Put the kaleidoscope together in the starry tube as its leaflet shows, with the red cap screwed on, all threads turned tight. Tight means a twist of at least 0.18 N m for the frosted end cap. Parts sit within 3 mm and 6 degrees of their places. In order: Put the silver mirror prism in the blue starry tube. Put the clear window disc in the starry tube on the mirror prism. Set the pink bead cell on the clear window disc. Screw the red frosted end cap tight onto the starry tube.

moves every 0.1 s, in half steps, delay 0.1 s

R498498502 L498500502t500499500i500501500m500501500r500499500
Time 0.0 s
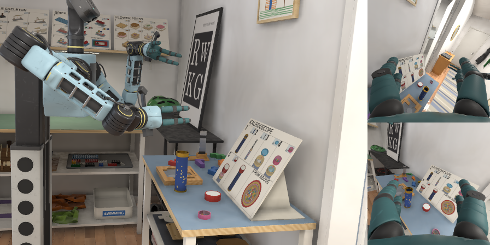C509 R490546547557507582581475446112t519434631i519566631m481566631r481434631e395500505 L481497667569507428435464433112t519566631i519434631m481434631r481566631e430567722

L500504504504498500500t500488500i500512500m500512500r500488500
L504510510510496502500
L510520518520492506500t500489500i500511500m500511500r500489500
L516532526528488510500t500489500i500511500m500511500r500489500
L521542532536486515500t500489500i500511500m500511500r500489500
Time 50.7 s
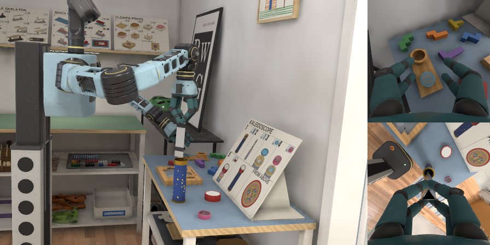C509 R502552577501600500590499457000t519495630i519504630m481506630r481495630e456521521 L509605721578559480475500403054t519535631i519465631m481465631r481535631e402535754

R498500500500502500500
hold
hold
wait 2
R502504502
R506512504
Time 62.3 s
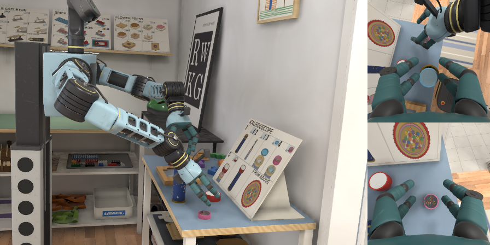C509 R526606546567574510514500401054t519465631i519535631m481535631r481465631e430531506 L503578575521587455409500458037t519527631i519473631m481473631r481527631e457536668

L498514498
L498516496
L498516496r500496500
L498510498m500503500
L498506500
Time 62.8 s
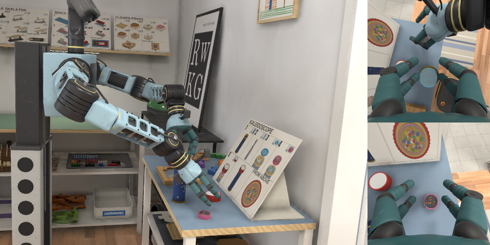C509 R526606546567574510514500401054t519465631i519535631m481535631r481465631e430531506 L504581574521587455409500458037t519527631i519473631m481473631r481527631e456537667

hold
hold
hold
L498498502t500506500i500494500m500498500r500502499
Lm500496500r500504499
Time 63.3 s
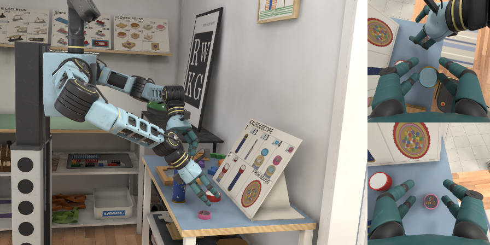C509 R526606546567574510514500401054t519465631i519535631m481535631r481465631e430531506 L504581573521587455409500458037t519527631i519473631m481473631r481527631e456537666

Lm500496500r500504499
Lm500496500r500504500
hold
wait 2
L498484502496500500500t500506500i500493500m500493500r500507500
L496470506492500498500
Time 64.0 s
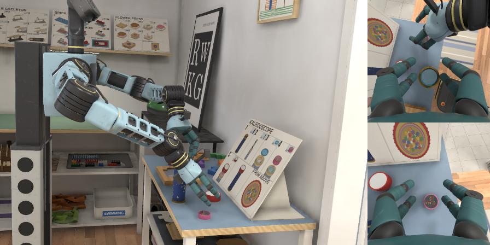C509 R526606546567574510514500401054t519465631i519535631m481535631r481465631e430531506 L504581573521587455409500458049t519533631i519468631m481468631r481532631e456537666

L492462518480500492500
L483466534470500488500
L477482552462500483500t500501500
L473502560458500483500e488570624
L471522562456500481500
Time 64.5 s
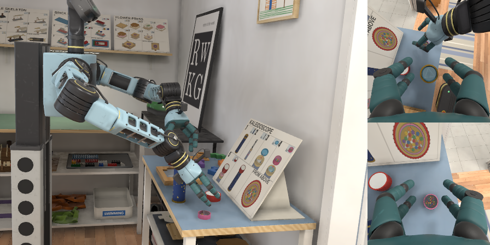C509 R526606546567574510514500401054t519465631i519535631m481535631r481465631e430531506 L502575577527578443409500458061t519538631i519461631m481462631r481538631e458540679

L471534558456500481500
R498498500 L473544554456502481500
L475550550456502481500
L477558546456502481500
L477562542456500481500
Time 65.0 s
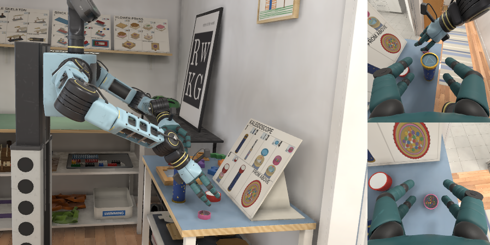C509 R526606546567574510514500401054t519465631i519535631m481535631r481465631e430531506 L497581588536553423409500458061t519539631i519461631m481461631r481538631e449557702

L481566534456500481500
L484568526456500481500
L488570516458500481500
L494566506460500483500
L498554498468500485500e498512472
